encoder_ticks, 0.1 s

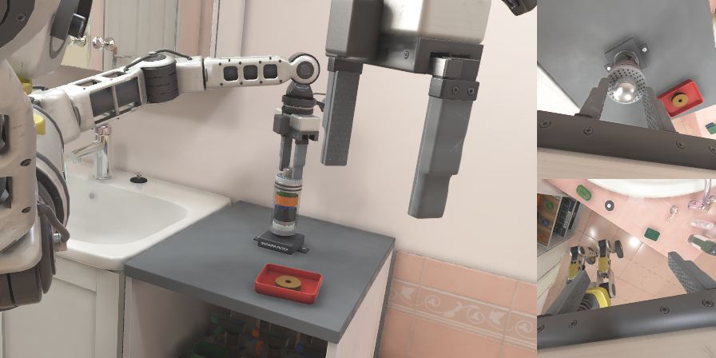R joints 5 134 23 96 -41 107 -159, 310 -347 364, 0 0 -100, 0 -100 0, 110. L joints 108 38 -100 55 101 -99 -159, 564 328 173, 0 0 -100, 7 -100 0, 48. Torso joints 369. Base. Camera 97 -659 453, 38 89 -27, 93 -36 11
2100,3569,2312,3136,1579,3262,238,110,3276,2481,905,2674,3196,927,235,48,369,0,0,2048

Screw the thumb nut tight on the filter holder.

2101,3568,2312,3137,1578,3262,239,110,3289,2475,902,2665,3202,915,234,48,370,0,0,2048
